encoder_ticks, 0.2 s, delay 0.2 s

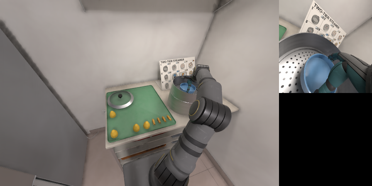R joints 64 26 27 73 -13 47 3, 467 -375 190, -1 0 -100, 77 -64 -1, 81, tips 13 -21 98, 18 98 99, 3 97 101. Torso joints 436. Base. Camera 21 134 618, 73 -21 -65, -27 -96 0
2773,2344,2356,2875,1896,2586,2079,81,13,-21,98,18,98,99,3,97,101,436,0,0,2048

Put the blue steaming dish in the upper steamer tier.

2776,2351,2350,2902,1895,2551,2079,81,11,-16,100,17,82,104,4,89,103,436,0,0,2048
